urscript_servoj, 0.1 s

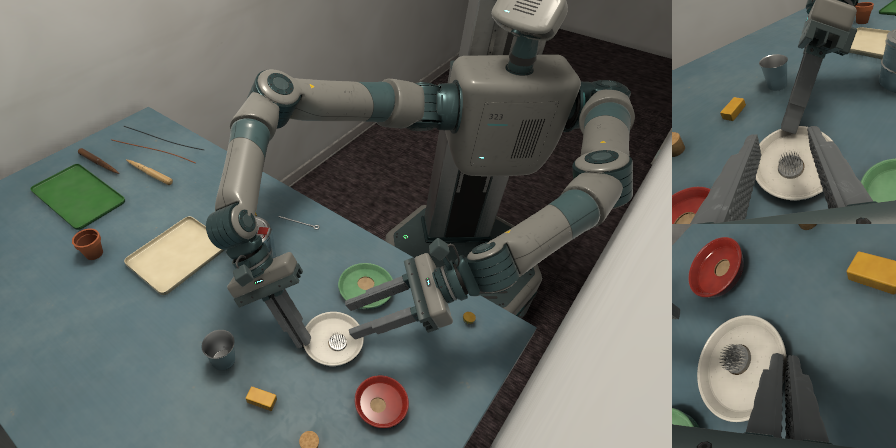R joints -46 120 29 71 151 -58 164, 689 -539 24, 39 45 -80, 8 -89 -46, 4. L joints 102 -21 -107 39 -20 35 -55, 688 -437 92, 8 -89 -45, -100 -9 0, 50. Torso joints 417. Camera 1180 -471 836, -70 0 -71, 1 100 -1
servoj([-0.7979, 2.0936, 0.4978, 1.2340, 2.6277, -1.0168, 2.8670]) # right
rq_move(246) # right
servoj([1.7774, -0.3600, -1.8642, 0.6721, -0.3475, 0.6160, -0.9515]) # left
rq_move(155) # left
set_torso([0.417])

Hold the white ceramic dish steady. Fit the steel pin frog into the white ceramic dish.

servoj([-0.8252, 2.0873, 0.5118, 1.1518, 2.6436, -1.0755, 2.8160]) # right
rq_move(254) # right
servoj([1.7782, -0.3604, -1.8592, 0.6666, -0.3463, 0.6226, -0.9542]) # left
